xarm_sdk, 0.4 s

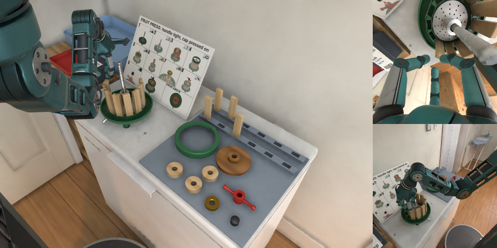R 362 439 181, -6 5 -100, -75 -66 2, 25, tips 0 -21 152, 18 10 152, -18 10 152. Base. Camera 88 -459 789, 42 57 -71, 81 -59 1
arm.set_servo_cartesian([361.5, 438.6, 180.5, 179.1, 4.3, -48.5])
arm.set_gripper_position(143)
arm.move_thumb(0.0, -20.6, 152.2)
arm.move_index(18.1, 10.4, 151.9)
arm.move_middle(-18.1, 10.4, 152.1)
base.move(0.0, 0.0, 0.0)

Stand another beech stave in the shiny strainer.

arm.set_servo_cartesian([389.3, 454.2, 223.1, 178.6, 2.7, -55.6])
arm.set_gripper_position(154)
arm.move_thumb(0.0, -22.1, 152.3)
arm.move_index(19.1, 10.7, 151.9)
arm.move_middle(-18.1, 10.4, 151.8)
